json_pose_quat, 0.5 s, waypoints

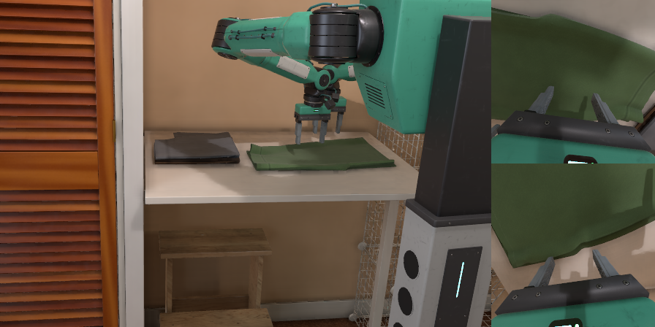R 726 -51 57, 3 0 -100, 5 100 0, 76. L 582 70 67, 1 0 -100, -4 100 0, 76. Base. Camera -1163 803 620, 91 -27 -33, -26 -96 5
{"right": {"position": [0.726, -0.051, 0.057], "rotation": [0.015, 0.025, 1.000, -0.001], "gripper": 0.076}, "left": {"position": [0.582, 0.070, 0.067], "rotation": [0.004, -0.021, 1.000, 0.000], "gripper": 0.076}, "base": [0.000, 0.000, 0.000]}

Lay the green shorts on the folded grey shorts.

{"right": {"position": [0.711, -0.034, 0.050], "rotation": [0.007, 0.041, 0.999, -0.001]}, "left": {"position": [0.523, 0.030, 0.060], "rotation": [0.005, 0.019, 1.000, -0.001]}}
